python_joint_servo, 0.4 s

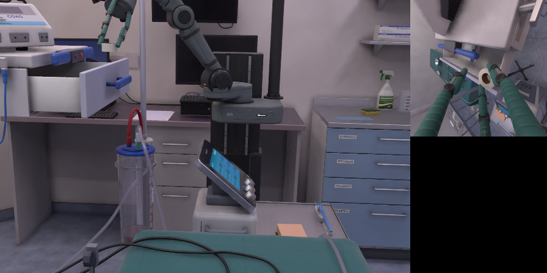R joints 32 32 26 38 1 107 129, 550 -428 663, 69 -11 -71, -48 -80 -35, 57. Torso joints 857. Base. Camera 2117 -11 728, -97 -6 -24, -6 100 2
arm.servo_j([0.554, 0.565, 0.446, 0.660, 0.022, 1.859, 2.244])
arm.gripper.move(0.057)
torso.move(0.857)
base.move(0.000, 0.000, 0.000)

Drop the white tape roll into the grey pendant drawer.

arm.servo_j([0.512, 0.547, 0.521, 0.622, 0.043, 1.770, 2.302])
arm.gripper.move(0.045)
